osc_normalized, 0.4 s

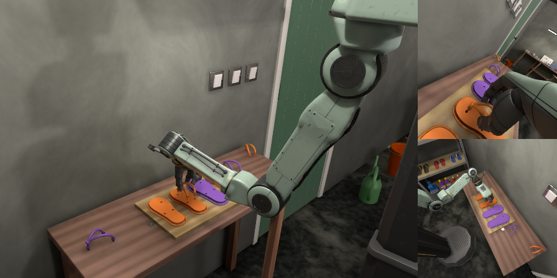R 604 -82 895, 10 -2 -99, 3 -100 2, 33, tips 20 28 149, 31 77 150, 8 84 149, -13 52 68. Camera -122 769 1616, 54 -73 -43, -79 -62 5

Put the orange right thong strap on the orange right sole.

[0.002, 0.001, -0.045, -0.003, -0.014, 0.014, 0.68, 0.000, 0.000, 0.000, 0.000, 0.000, 0.000, 0.000, 0.000, 0.000, 0.000, 0.000, 0.000]
